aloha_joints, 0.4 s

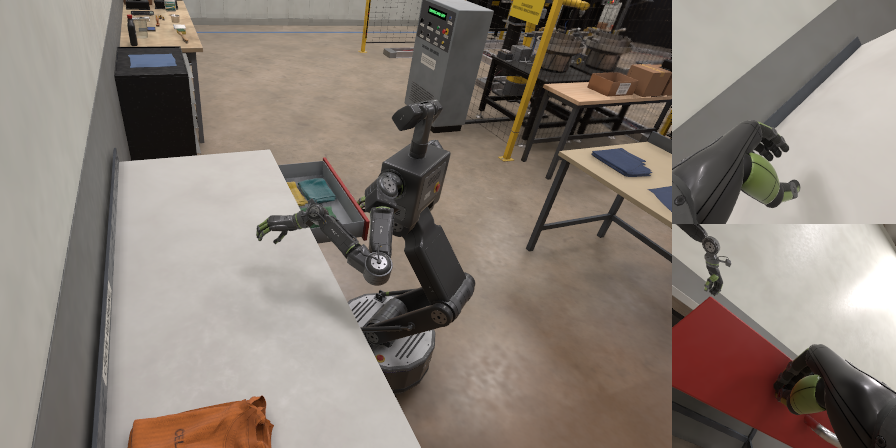R joints 43 55 -120 87 -119 -75 168, 338 -170 734, 57 69 -44, 27 34 90, 0, tips 14 42 124, 21 50 125, 4 50 125, -12 50 122, -27 53 109. L joints -56 50 60 139 27 -61 53, 323 517 961, 35 23 -91, -75 -51 -42, 43, tips 15 -18 124, 21 -76 125, 4 -76 125, -12 -76 121, -28 -79 109. Torso joints 385. Base. Camera -594 1521 2001, 43 -69 -58, -81 -58 8
[-0.981, 0.868, 1.054, 2.423, 0.479, -1.072, 0.930, 0.45, 0.015, -0.018, 0.124, 0.021, -0.076, 0.125, 0.004, -0.076, 0.125, -0.012, -0.076, 0.121, -0.028, -0.079, 0.109, 0.744, 0.953, -2.099, 1.524, -2.078, -1.310, 2.933, 0.00, 0.014, 0.042, 0.124, 0.021, 0.050, 0.125, 0.004, 0.050, 0.125, -0.012, 0.050, 0.122, -0.027, 0.053, 0.109, 0.385, 0.000, 0.000, 0.000]

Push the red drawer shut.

[-0.981, 0.868, 1.054, 2.423, 0.480, -1.071, 0.930, 0.45, 0.015, -0.018, 0.124, 0.021, -0.075, 0.125, 0.004, -0.076, 0.125, -0.012, -0.076, 0.121, -0.027, -0.078, 0.109, 0.766, 0.849, -2.046, 1.515, -2.008, -1.210, 2.897, 0.00, 0.015, 0.046, 0.123, 0.021, 0.049, 0.125, 0.004, 0.050, 0.125, -0.012, 0.050, 0.122, -0.027, 0.053, 0.109, 0.385, 0.000, 0.000, 0.000]
